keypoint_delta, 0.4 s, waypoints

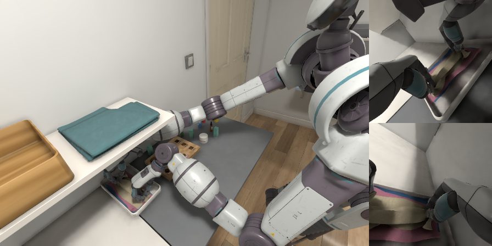R -414 708 568, -13 99 -7, -87 -15 -48, 0, tips 21 48 152, 29 67 154, 6 67 153. L -257 716 479, -12 99 -7, 86 14 49, 0, tips 21 -53 151, 30 -67 154, 6 -68 154. Base. Camera 755, -5 57 82, 100 9 0

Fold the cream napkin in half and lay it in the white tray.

R499501498500500501500500501t502514495i500490496m500497498 L500499499501501501494499496t501498499i500501499m500500500 B500500500
